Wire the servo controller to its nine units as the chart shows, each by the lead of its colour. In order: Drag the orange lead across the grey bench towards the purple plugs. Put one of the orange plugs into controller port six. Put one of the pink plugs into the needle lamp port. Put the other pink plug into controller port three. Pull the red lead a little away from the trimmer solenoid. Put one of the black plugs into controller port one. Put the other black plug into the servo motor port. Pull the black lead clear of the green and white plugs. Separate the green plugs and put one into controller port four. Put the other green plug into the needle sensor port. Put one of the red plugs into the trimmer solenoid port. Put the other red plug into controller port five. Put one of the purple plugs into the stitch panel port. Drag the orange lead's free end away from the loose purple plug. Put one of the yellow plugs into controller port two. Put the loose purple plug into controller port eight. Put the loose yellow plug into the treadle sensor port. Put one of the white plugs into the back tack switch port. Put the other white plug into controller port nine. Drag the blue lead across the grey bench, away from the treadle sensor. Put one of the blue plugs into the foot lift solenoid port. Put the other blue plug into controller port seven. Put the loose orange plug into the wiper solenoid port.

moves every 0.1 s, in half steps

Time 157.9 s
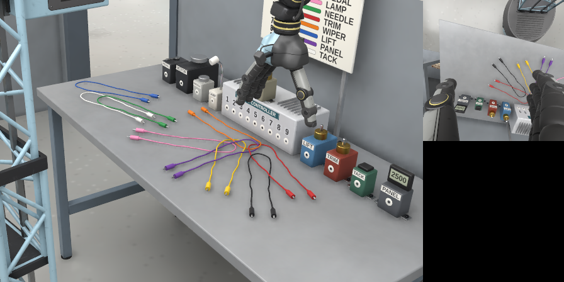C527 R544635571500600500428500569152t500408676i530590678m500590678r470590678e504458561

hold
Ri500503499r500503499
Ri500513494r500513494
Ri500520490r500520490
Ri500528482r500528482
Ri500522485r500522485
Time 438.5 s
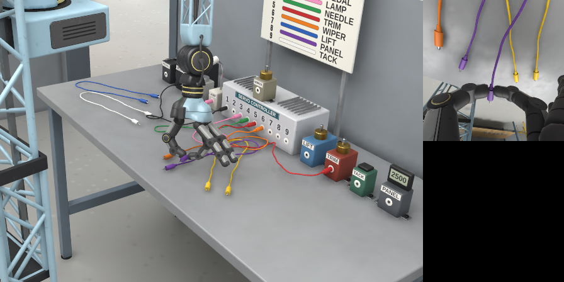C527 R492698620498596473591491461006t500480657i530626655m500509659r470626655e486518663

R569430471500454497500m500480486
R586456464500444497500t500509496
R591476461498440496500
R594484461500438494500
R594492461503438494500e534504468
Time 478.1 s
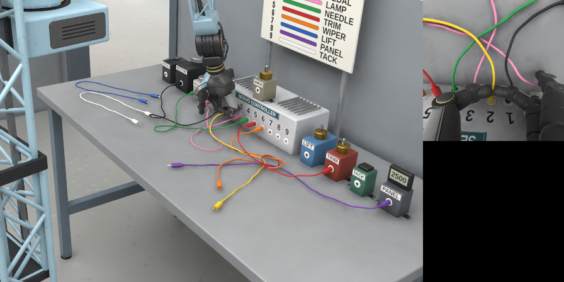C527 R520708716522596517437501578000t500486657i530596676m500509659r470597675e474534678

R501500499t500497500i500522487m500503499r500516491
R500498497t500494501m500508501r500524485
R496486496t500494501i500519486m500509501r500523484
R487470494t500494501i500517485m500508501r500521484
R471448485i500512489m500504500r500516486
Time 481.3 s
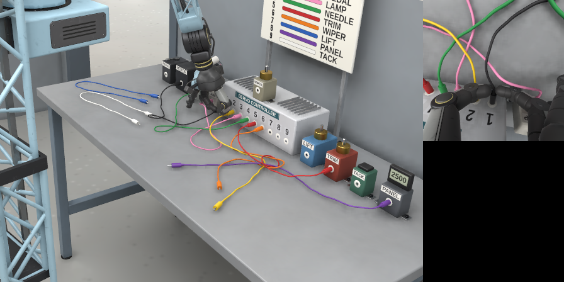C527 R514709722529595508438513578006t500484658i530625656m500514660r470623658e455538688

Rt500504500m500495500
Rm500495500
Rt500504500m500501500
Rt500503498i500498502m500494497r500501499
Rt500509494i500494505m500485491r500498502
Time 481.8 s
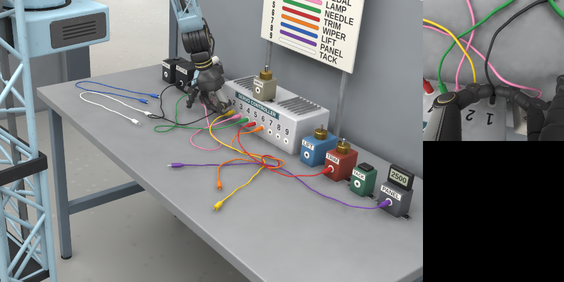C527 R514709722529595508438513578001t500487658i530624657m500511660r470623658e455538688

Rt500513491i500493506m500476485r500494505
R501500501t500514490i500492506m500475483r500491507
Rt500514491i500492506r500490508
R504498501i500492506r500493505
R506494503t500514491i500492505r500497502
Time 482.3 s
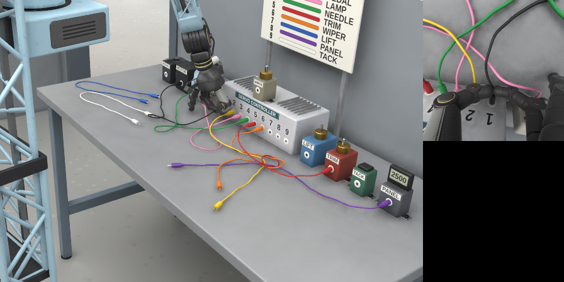C527 R514709722529595508438513578000t500488657i530613666m500509659r470610669e455538688

R509494505i500492505r500498501
R510496507i500492505r500497502
R513498509i500492505r500496502
R515498511i500492505r500495503
R513498509i500491504r500496502
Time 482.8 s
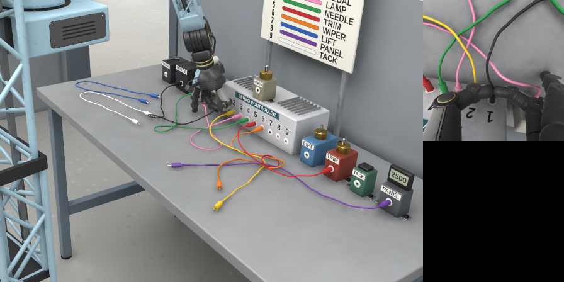C527 R515708723529595508438512578000t500488657i530602673m500509659r470606671e456537688

R513498509r500495503
hold
Ri500494503r500495503
R515500508500502500500
hold
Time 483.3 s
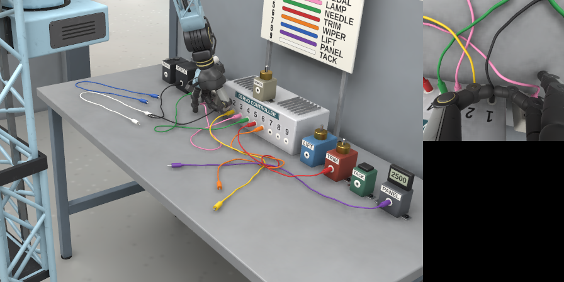C527 R515708723528596508438511578000t500488657i530598674m500509659r470604672e458537687

hold
R507498504t500512492i500499501m500479486r500499500
R501498501t500503497i500509495m500492494r500504497
R500500500t500492501i500516491m500507499r500514490
R499498499t500488502i500516490m500512500r500513491
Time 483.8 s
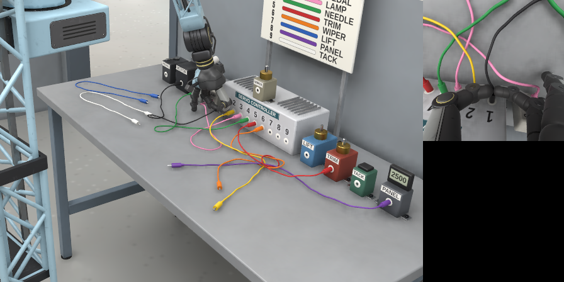C527 R514708723529595508439512578003t500485657i530608669m500511658r470611667e457537687

R496484496t500487502i500516489m500514501r500516488
R487466488t500492501i500514489m500510502r500511491
R472448475501500501500t500497500m500504501
R461442457503500505500m500500501r500503497
R470460446506500511500m500499500
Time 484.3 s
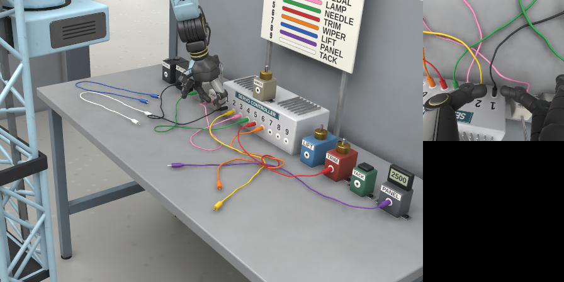C527 R508698717527596510438509578024t500476658i530624657m500523660r470624657e454526686

R489484444508500518500
R500500446510500519500
R502502453508500518500
R497500468506500514500
R499498483
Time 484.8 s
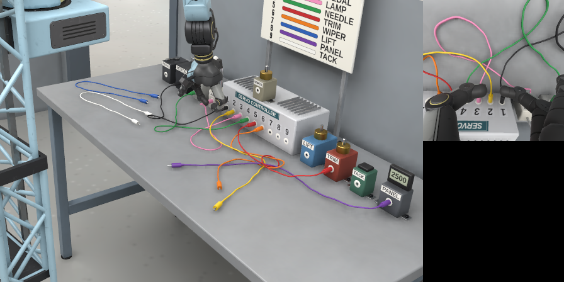C527 R506697706514598517438495578023t500476658i530624657m500522660r470624657e474518673

hold
hold
R501500501
R513498509501500496500t500504500m500496500
R526498518502500491500t500502499i500500501m500497499r500500501
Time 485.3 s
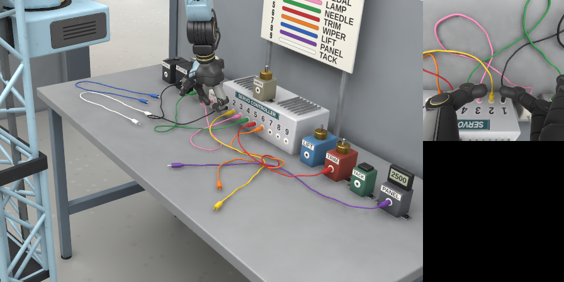C527 R508696707515597517438496578020t500477658i530625657m500520660r470624657e475518672

R539506532499500489500t500507497i500495504m500489495r500497503
R546514536499500489500t500502500i500500501m500498500r500500501
R541520529500500492500t500502499m500496499r500499501
R526520518t500506497i500501499m500491496r500494505
R512512508t500499500i500503497m500501501r500501499
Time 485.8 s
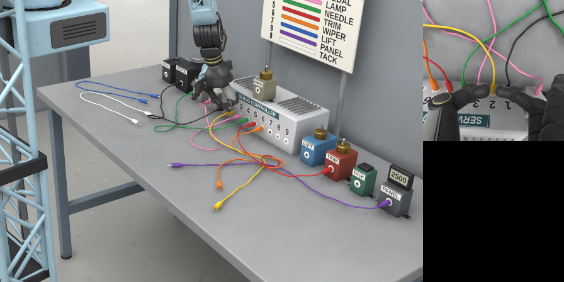C527 R518701714521596517438500578006t500482656i530621660m500511656r470621660e473525676

Rt500499501i500503497m500504502
Rm500507504
hold
Ri500505496
R501504501
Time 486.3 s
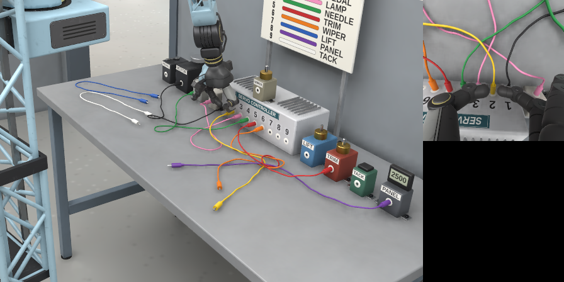C527 R518701714522596517438500578014t500480658i530623658m500517660r470624657e472525676

R503510503i500503497
R504520504
R506526503
R506528503
R506526505501500499500
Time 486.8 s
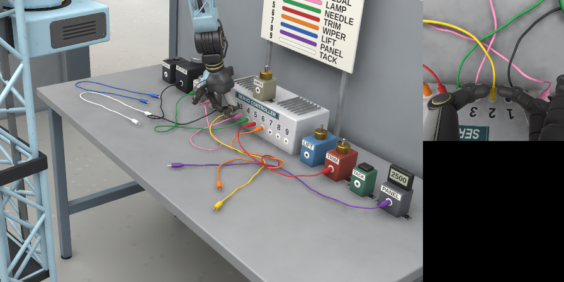C527 R519707715521596517438500578014t500480658i530625657m500517660r470624657e474531677

R504518504
R503510503
hold
R501506501t500500501
hold
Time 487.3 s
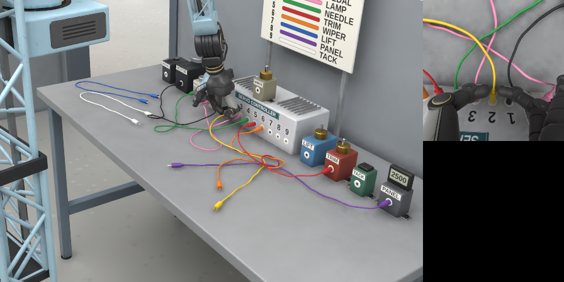C527 R519708715522596517438500579013t500480657i530625657m500517660r470624657e473533678

hold
Rt500501501m500499500
Rt500505500m500495500
hold
R501504501m500495500
Rt500504500m500495500
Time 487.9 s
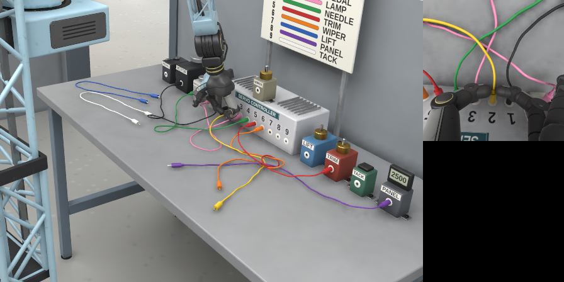C527 R519708715522596517438500578006t500484657i530625657m500514660r470624657e473533678

Rm500495500
Rt500504500m500495499
Rt500504500m500499499
Rt500504500
R501504501t500501499i500499501m500495498
R502504504t500501498i500496503m500494497r500497503
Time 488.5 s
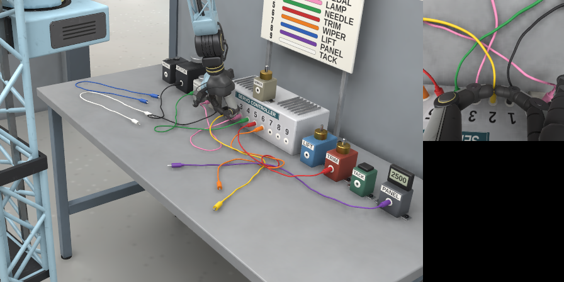C527 R520708715522596517438500579000t500488658i530625657m500512660r470624657e473533678

R503502505i500494505r500495504
R506498505t500502498i500494505m500494497r500494505
R509498505i500495504m500494497r500496503
R510498507t500504499i500495504m500493497r500495504
R512500508
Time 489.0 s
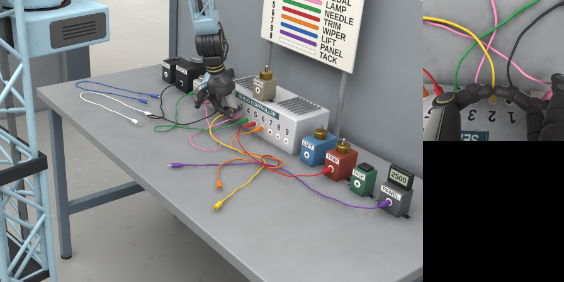C527 R520708715522596517438500579000t500487657i530618663m500510660r470619662e474533677

R512500511t500505498i500496503m500491496r500495504
Ri500496503m500491495r500496503
Rt500506497i500496503m500490494r500496503
hold
Ri500496503m500488493r500497502
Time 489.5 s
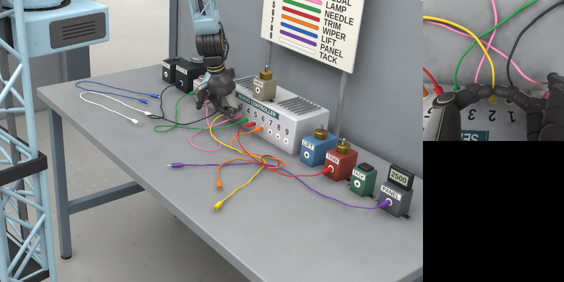C527 R520708716522596517438500579000t500487657i530613666m500510660r470613666e474533677

Rt500507496
R506500505t500502498i500501499m500494496r500501499
R501498501t500495500i500508494m500504499r500505496
R500498500t500489501i500513490m500511500r500511491
R499496499t500488501i500512490m500513500r500511491
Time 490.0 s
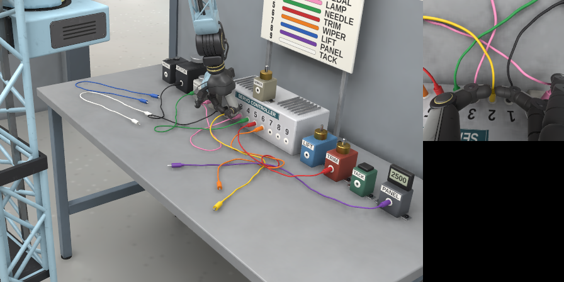C527 R520708716522596517438500578010t500482657i530621661m500515659r470619662e474533677

R494484495t500489501i500509492m500510501
R485466487t500492501i500503497
R468440476t500497500
R451426462500496500500t500501500
R447440445500472500500e499424475
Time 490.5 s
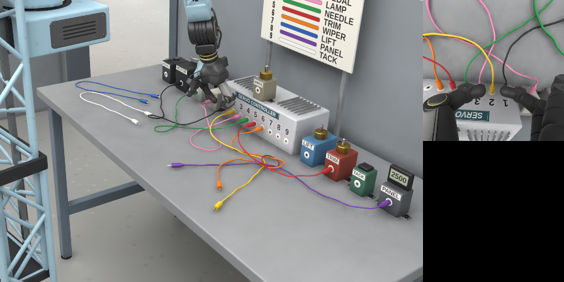C527 R512695709522596519435500576025t500474658i530623658m500522660r470624657e468520677

R455468430499446501500e539446454
R469488424500430503500e566470441
R472496429500426503500
R474500433499424504500
R477502436499424504500
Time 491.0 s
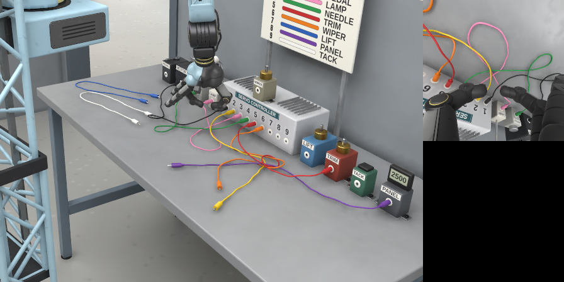C527 R503692692506596527403499523024t500475658i530623658m500523660r470624657e481511665

R484502437499428504500
R481504440499432504500
R485504448500438503500
R486504455500446503500e564508429
R488504460497452503500e533506463
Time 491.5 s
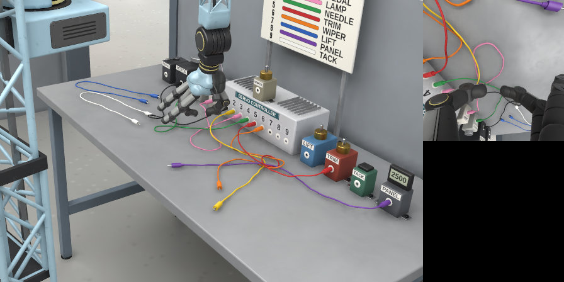C527 R499692678489596525405498468024t500475658i530623658m500523660r470624657e498511647

R486504455497448503500e491504513
R483506450497438503500e466506544
R480506444497430503500e456508555
R483506439497426503500e463510547
R483506439497426500500
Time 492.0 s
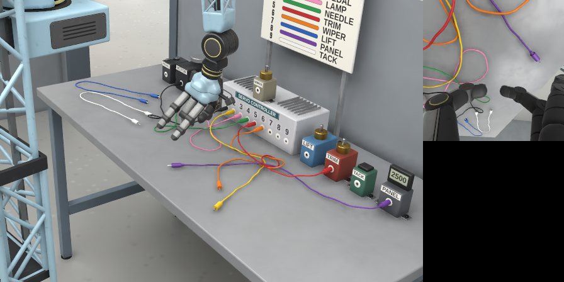C527 R494693664475596513440495420024t500475658i530623658m500523660r470624657e492512654

R483506439497426500500
R481506440494424500500
R481508440494424500500
R480510442496424499500
R481512440496426499500
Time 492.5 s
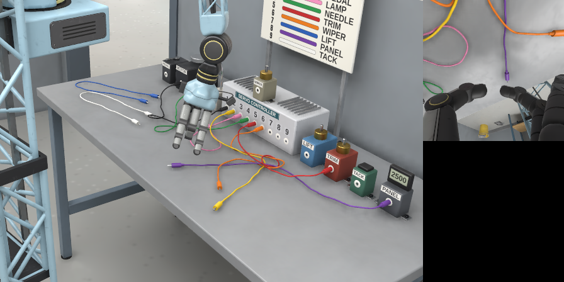C527 R489695647474596493504494400024t500475658i530623658m500523660r470624657e488515660

R483514444496430499500
R483522453496438499500
R488528465496454499500
R493530481497476497500
R497524492499492499500
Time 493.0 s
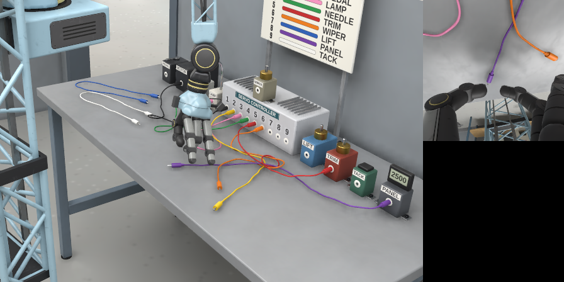C527 R486702637480596481544492411024t500475658i530623658m500523660r470624657e486520664

R499512499
R500504500
hold
hold
R497510500
R494524497500498500500
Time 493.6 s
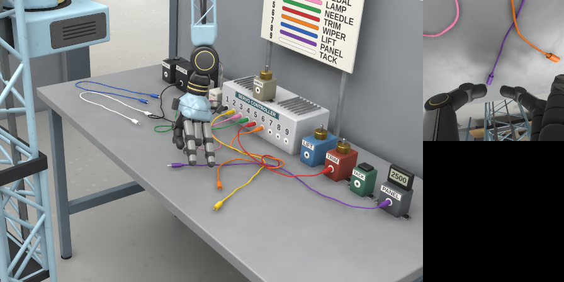C527 R486703637480596481544492411024t500475658i530623658m500523660r470624657e486523665

R491538498
R491544498500496500500
R493544496
R497540497
R499532499500500500500
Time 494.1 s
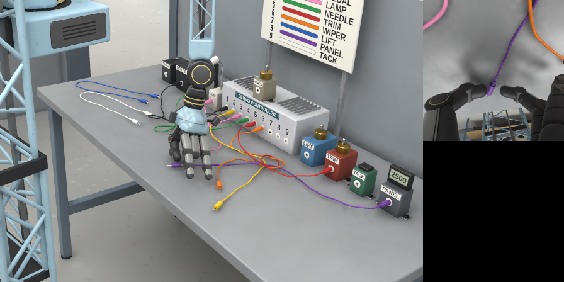C527 R484714637480596480546491412024t500475658i530623658m500523660r470624657e489533665

R500522500
hold
hold
Rt500498503
Rt500498504
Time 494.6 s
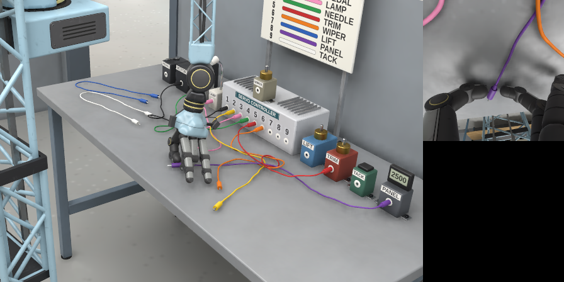C527 R484716637480596481546492412022t500477655i530623658m500523660r470624657e491535665

Rt500498503i500501499m500499500
R503504500t500502502m500495500
hold
R503506500t500503502i500502498m500495500
R503508497m500495500
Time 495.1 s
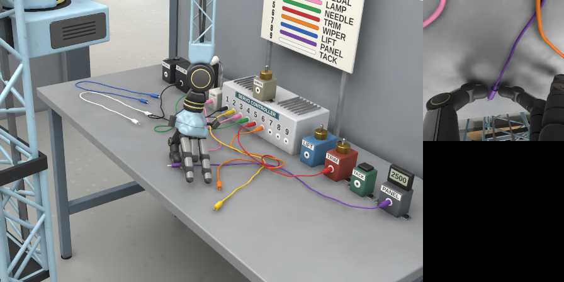C527 R484716637480596481546492412016t500479656i530622659m500518660r470624657e490535665

Rm500495500
R503510497t500501502m500495500
Rt500499501m500497498
R503508497t500504499i500499500m500489494r500495504
Rt500510496i500496503m500481488r500493506
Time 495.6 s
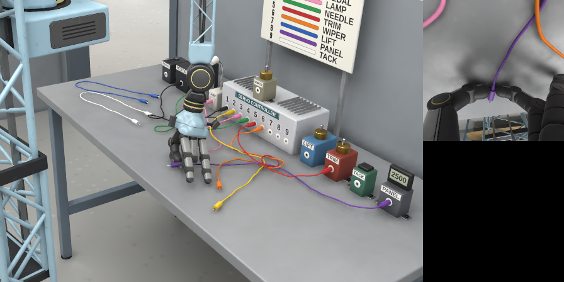C527 R484716637480596481546492412009t500481655i530621660m500513659r470624657e490535665

Rt500512495i500493506m500479487r500492506
Rt500513495i500493505m500479488r500492506
Rt500514495i500493505m500480489r500492506
Ri500492506r500492505
Rt500514494i500492506r500492505
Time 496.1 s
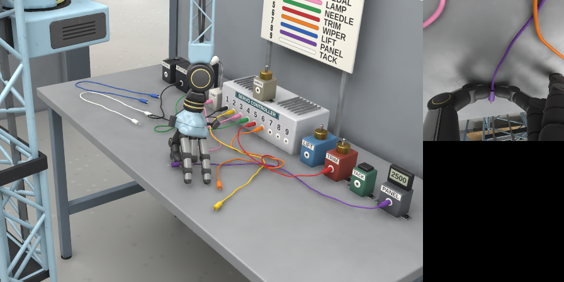C527 R484716637481596481546491412006t500482655i530616664m500511658r470612667e490535666

Ri500507494r500508494
Rt500511495i500509493r500512491
Ri500506495m500479487r500512491
Ri500506495r500508494
Ri500506495
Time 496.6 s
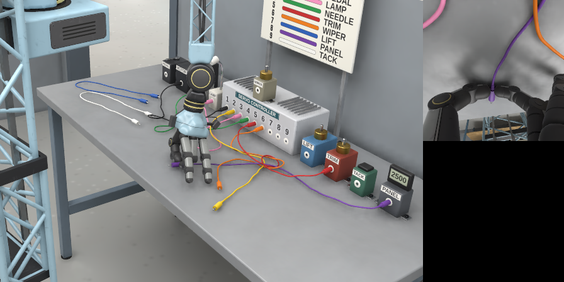C527 R484716637480596481546492412006t500482655i530622659m500511658r470621659e490535665

Ri500504496r500503498
Rt500508496i500502498r500503497
hold
hold
hold
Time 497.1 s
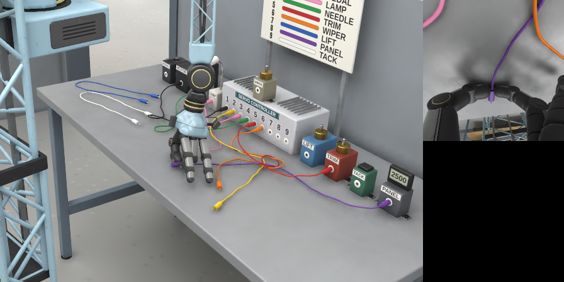C527 R484716637480596481546492412006t500481655i530626656m500511658r470626656e491535665

R499488499
R500468500497502500500t500507497
R507440507497516500500t500508496
R516426515499532499500m500481488
R528440523497552497500
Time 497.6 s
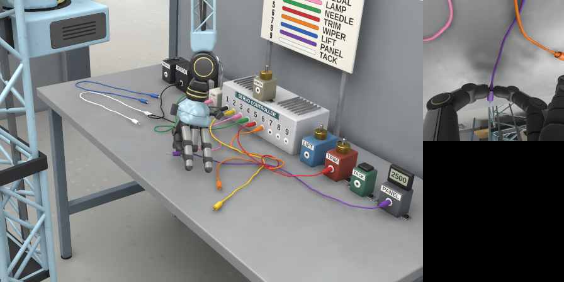C527 R486705639479596483536491407006t500480656i530626656m500509658r470626655e487525665

R536466529497566497500e500476492
R540484536496574499500t500509496
R540492536497576500500
R539498535499576499500
R540500530499576499500
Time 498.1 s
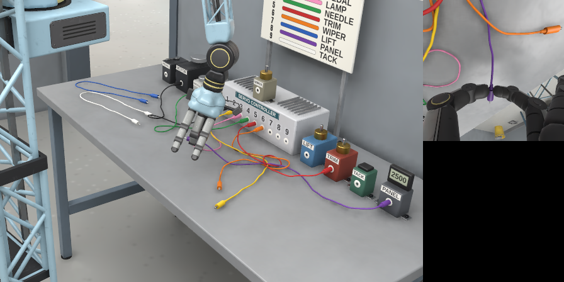C527 R495700648473596495471487405006t500480657i530626656m500509659r470626655e487522664

R543500527497574500500
R543500527497574500500
R544498526497576500500
R545498519497576500500
R548498516499574501500
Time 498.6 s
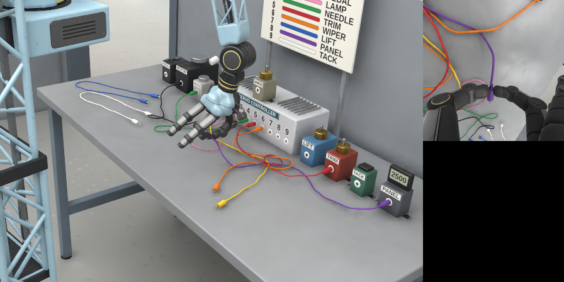C527 R507700655475596509417483446006t500480657i530626656m500509659r470626655e490524662

R547500513499574504500
R549500509499574504500e527502473
R550500504497576503500e527498470
R551498503499576501500e525498472
R552498501500574503500
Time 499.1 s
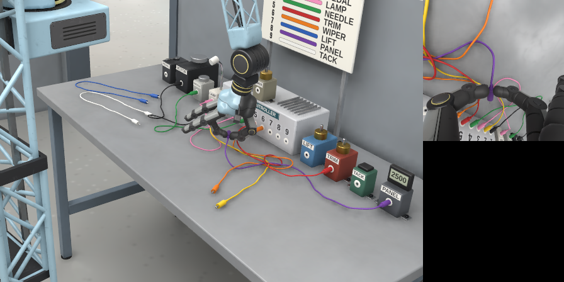C527 R520700658483596522403480512006t500480657i530626656m500509659r470626655e496524656

R555500501502574504500
R558502504502574504500
R564506509502570504500
R570510518501564501500
R571520526501546501500
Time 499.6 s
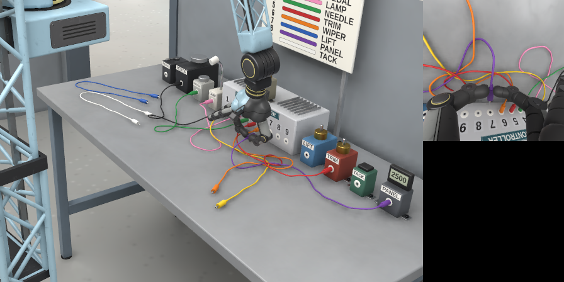C527 R536702660496596529431476568006t500480657i530626656m500509659r470626655e501527651

R567524536501526501500
R551522533501510499500
R532516524
R515508511500500497500
R504502504
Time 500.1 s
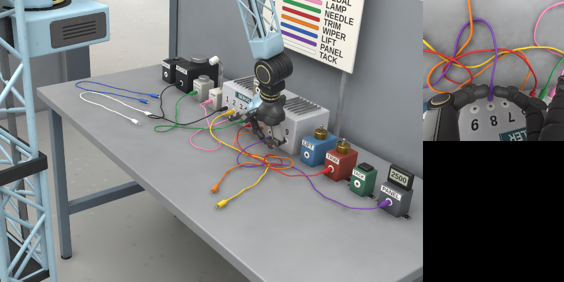C527 R548707666499596530440476576006t500480657i530626656m500509659r470626655e502534652

hold
hold
R503502505501496499500
R508506512501492499500
R511506512
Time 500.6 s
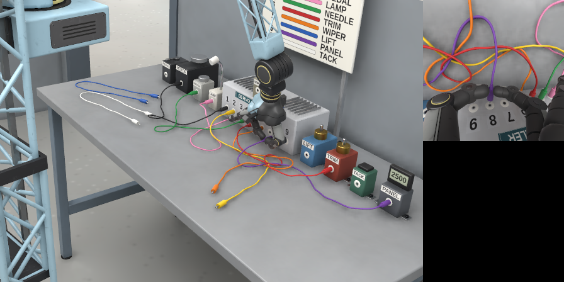C527 R549707668499595530438476575006t500480657i530626656m500509659r470626655e502535652

R512502511
R509500508
R504500504
hold
R501500499
hold
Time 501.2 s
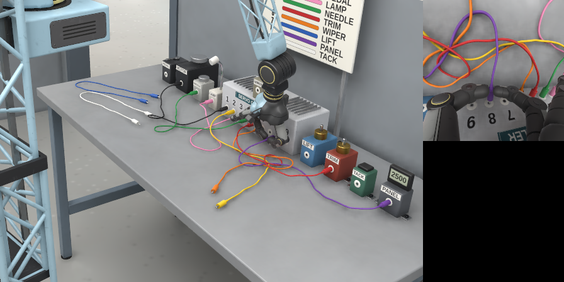C527 R551707670499595530437476574006t500480657i530626656m500509659r470626655e502537653

hold
R501502501
R504504504
R504506504
R504504504
R507500504
